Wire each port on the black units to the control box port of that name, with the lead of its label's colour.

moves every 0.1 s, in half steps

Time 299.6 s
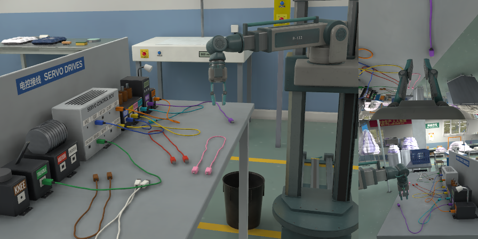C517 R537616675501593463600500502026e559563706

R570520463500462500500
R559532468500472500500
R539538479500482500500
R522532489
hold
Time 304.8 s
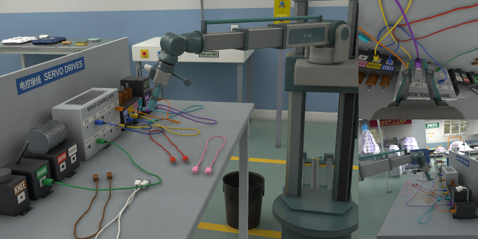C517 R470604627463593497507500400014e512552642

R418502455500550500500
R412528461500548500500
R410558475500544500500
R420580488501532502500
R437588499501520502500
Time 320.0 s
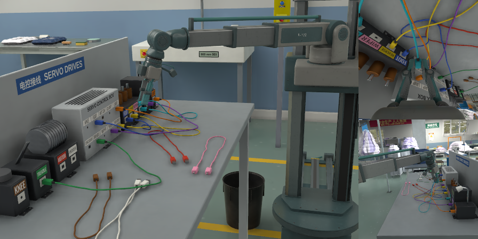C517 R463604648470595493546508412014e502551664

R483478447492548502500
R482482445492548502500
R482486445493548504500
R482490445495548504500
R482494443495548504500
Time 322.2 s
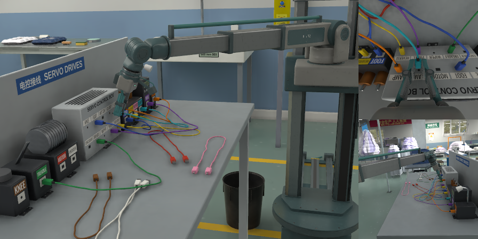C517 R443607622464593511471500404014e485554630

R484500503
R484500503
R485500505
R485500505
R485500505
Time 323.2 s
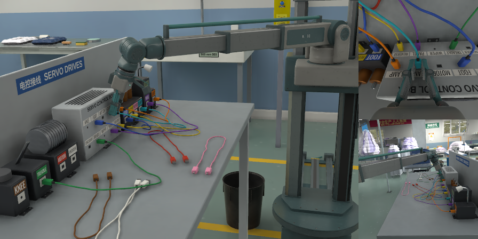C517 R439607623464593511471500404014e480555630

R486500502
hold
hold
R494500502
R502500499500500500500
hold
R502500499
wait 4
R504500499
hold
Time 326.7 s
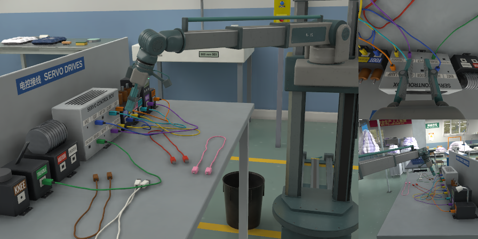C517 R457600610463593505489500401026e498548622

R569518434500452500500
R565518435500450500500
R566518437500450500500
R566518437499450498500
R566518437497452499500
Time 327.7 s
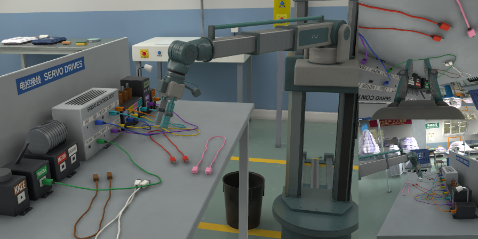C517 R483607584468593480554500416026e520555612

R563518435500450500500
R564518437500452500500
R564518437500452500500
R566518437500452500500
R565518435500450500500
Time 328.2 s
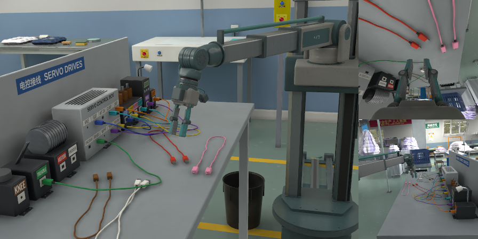C517 R496611571477593471579501439026e527558605

R565518435499450498500
R568522430499452498500
R571524427499454498500
R571532427500462500500
R566536432500470500500
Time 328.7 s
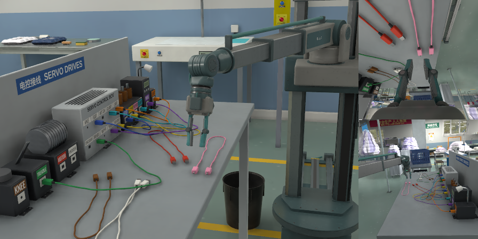C517 R510615557488593465594500467026e533562595

R551544450500480500500
R534544468
R516534484
R506520494
hold
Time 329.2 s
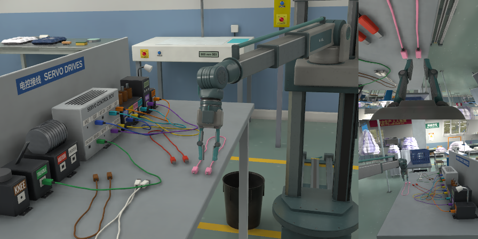C517 R517623550491593464597500476026e538569590

hold
hold
R500520500
R501538502
R500548500
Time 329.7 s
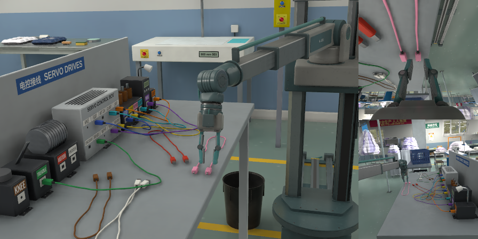C517 R517626550491593464597500476026e538571589

R500544500
R500528500
hold
R500504500
R500502500500500500474
hold
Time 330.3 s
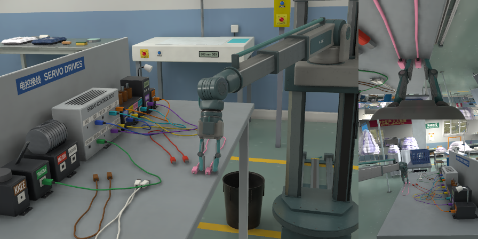C517 R517631550491593464597500476026e538576589

R500500500
hold
hold
hold
hold
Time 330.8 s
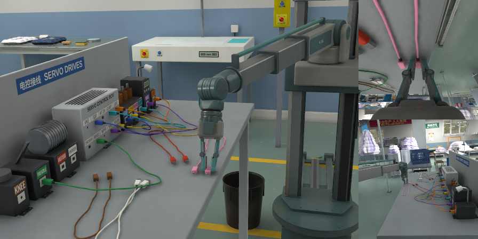C517 R517631550491593464597500476014e538576589

hold
R500478500
R500456500
R500422500500502500500
R499398504500506500500
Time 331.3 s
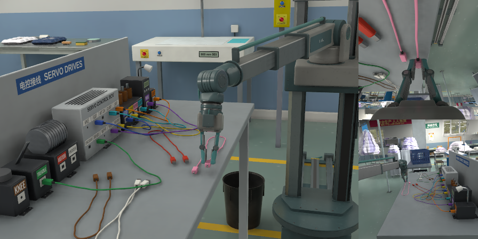C517 R517623550491593464597500475014e538571590

R494382519500514500500
R487378538500522500500
R474398569500532500500
R464428598500538500500
R458460617500544500500
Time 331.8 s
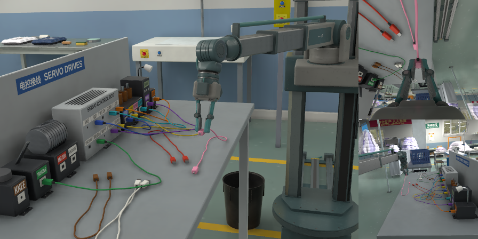C517 R513603561484593466591500458014e538552597

R456484625500546500500
R453498629500548500500
R453504629500548500500
R451506629500550500500
R453506629501550502500
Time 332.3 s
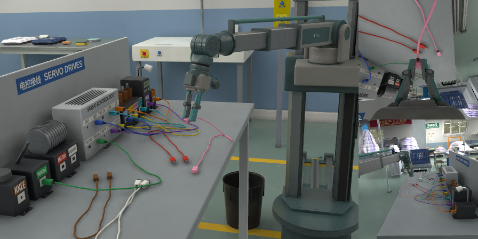C517 R505602584475593472574500433014e536551618

R453506629501550502500
R453506627501548502500
R451506627500548500500
R451506627500548500500
R451506629502550499500
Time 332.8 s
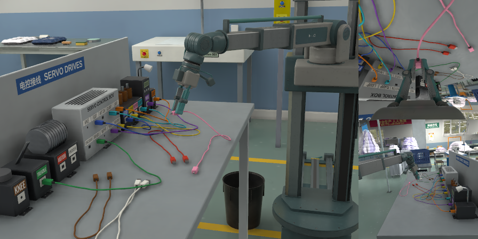C517 R494604613466593483544499410014e533552636

R453506629502550499500
R453506629502550499500
R453506627500550500500
R451506627500548500500
R451506627500548500500
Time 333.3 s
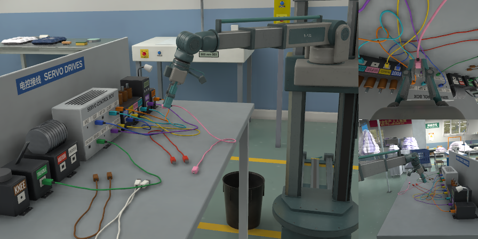C517 R485605638463593495512499401014e527553653

R451506629500548500500
R450506630503548501500
R448510630502546499500
R445516629502540499500
R440532620500532500500
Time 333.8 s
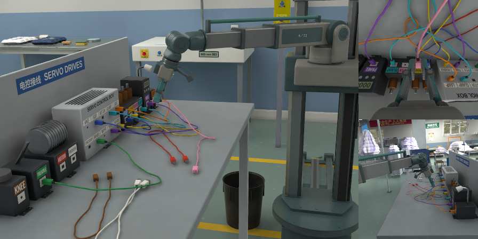C517 R474607664464593507480500402014e519554669

R438548606501524502500
R440564580501516502500
R446570553
R455566531500504500500
R466554517
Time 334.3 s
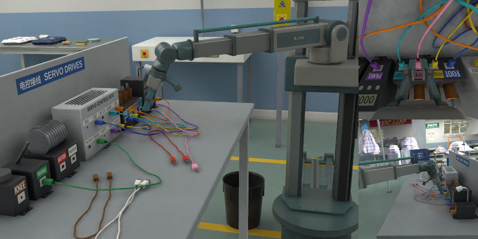C517 R464618678464593510472500404014e508565681

R480536509
hold
hold
hold
hold
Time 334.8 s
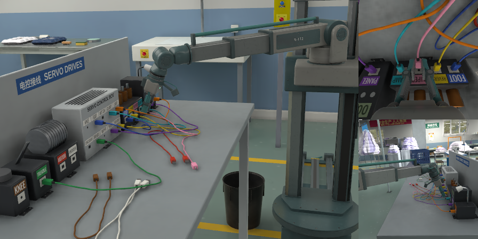C517 R462623679464593510471500404014e505569682

hold
R498500501
R494500502
R490500501
R488500502
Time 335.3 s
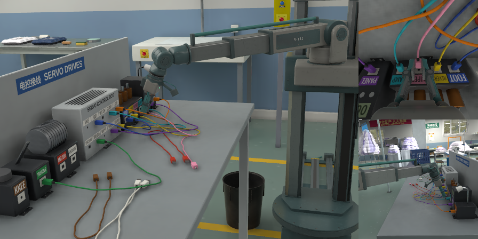C517 R461623679464593510471500404014e505569682

R486500502
R485500505
R485500505
R485500505
R485500505
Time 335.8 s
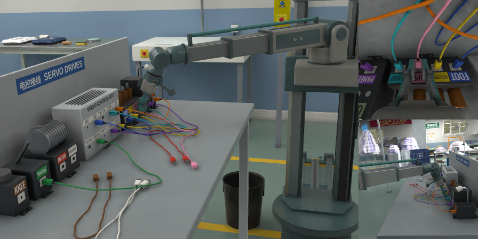C517 R458623679464593510471500404014e502569682

R483500506
R480500504501500502500
R478502505501500504500
R478502505
hold
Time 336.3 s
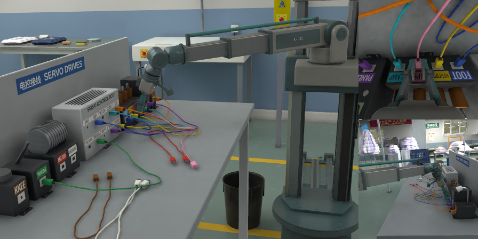C517 R457623680464593511471500404014e500569682

hold
R494500500
R499500498501500502500
R502500499
hold
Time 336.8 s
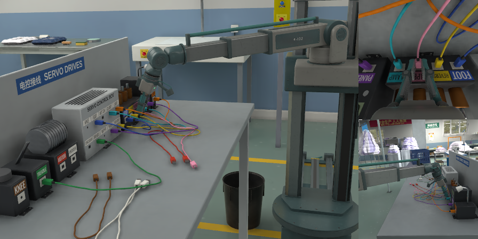C517 R457623680464593511471500404014e500569682

hold
hold
hold
R502500499
hold
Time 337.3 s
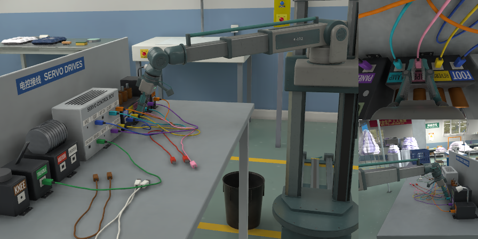C517 R457623680464593511471500404014e501569682

hold
R502500499500500500512
hold
hold
hold
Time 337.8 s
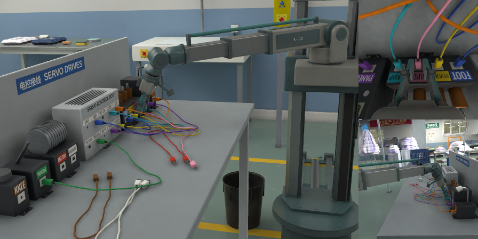C517 R457623680464593511471500404025e501569682

hold
R500500500
hold
hold
hold
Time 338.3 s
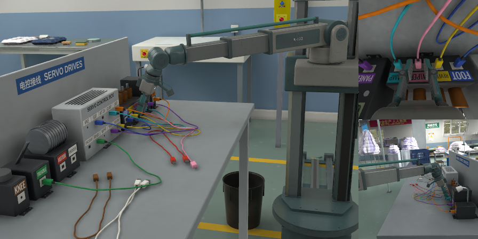C517 R457623680464593511471500404026e501569682

hold
hold
hold
hold
R513478494
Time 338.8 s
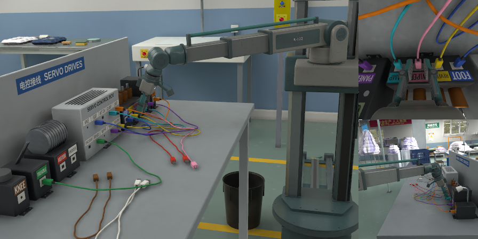C517 R457623680464593511471500404026e501569682

R529456484500498500500
R547436456500492500500
R556434427500486500500
R558446401500474500500
R553460392500462500500
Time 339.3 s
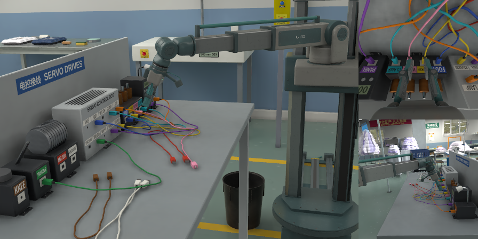C517 R466612668463593508480500402026e509560675

R548474396500454500500
R541482405500450500500
R534488411499450498500
R534490416499448498500
R532494418500448500500
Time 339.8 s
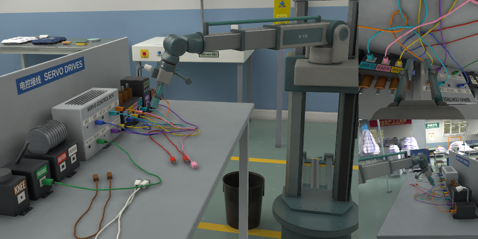C517 R474608649463593495514500401026e516556665

R532496418500448500500
R532498418500448500500
R530500419500450500500
R530502419498450501500
R532504416498450501500
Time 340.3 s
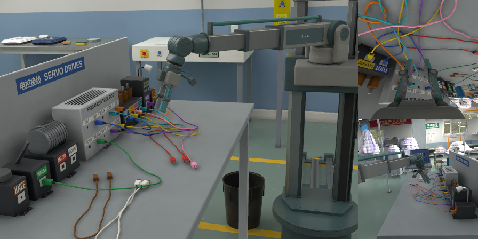C517 R480608633467593482548501412026e520556656

R532506418500448500500
R532508418500448500500
R532510418499448498500
R530510419499450498500
R530510419499450498500
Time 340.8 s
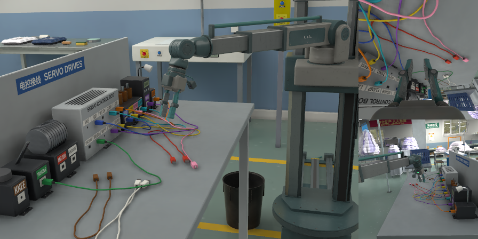C517 R486610616475593472575500434026e521557647

R530510417500448500500
R530510417500448500500
R530510417498448501500
R532510416498450501500
R530510419500450500500
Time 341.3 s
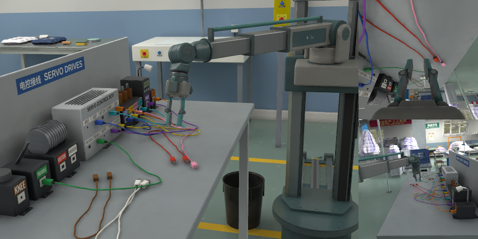C517 R492612601485593465592500462026e520559636

R530510419500450500500
R530512417500448500500
R532512416500448500500
R533512414499448498500
R536514404499450498500
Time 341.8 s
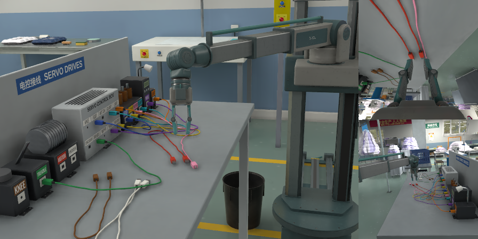C517 R498614583500593463600500500026e518561622

R538516395499452498500
R537522393500460500500
R538528402500470500500
R528538426500480500500
R518542452
